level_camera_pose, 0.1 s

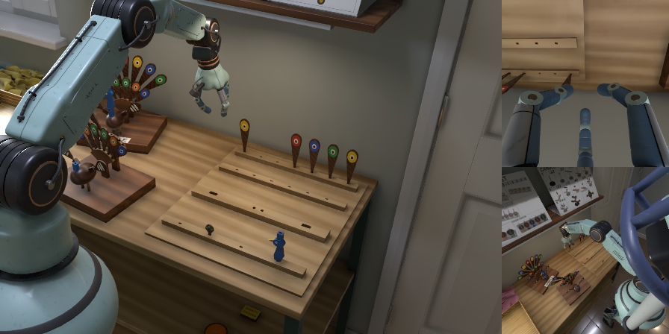R -72 732 1399, 16 97 17, -53 -6 85, 43, tips 0 -29 146, 26 15 147, -26 15 146. Base. Camera 919, 2 56 83, 100 -3 0
R482683600516597517447494585043t500500500i500500500m500500500 B500500500

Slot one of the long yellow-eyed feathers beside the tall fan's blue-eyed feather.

R494684602513597520446490584043t500501501
